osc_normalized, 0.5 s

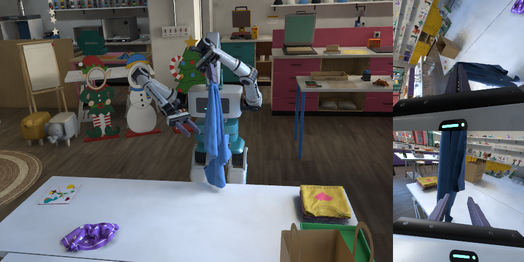R 524 -32 1049, 65 71 -26, 73 -68 0, 53. L 578 90 1331, 77 31 -55, -19 -72 -67, 3. Base. Camera 2229 409 1725, -91 -22 -35, -22 97 -4

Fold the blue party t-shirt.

[0.043, 0.098, 0.002, -0.014, 0.014, -0.042, 0.22, 0.041, 0.041, 0.001, 0.000, 0.004, 0.087, 0.93, 0.000, 0.000, 0.000]
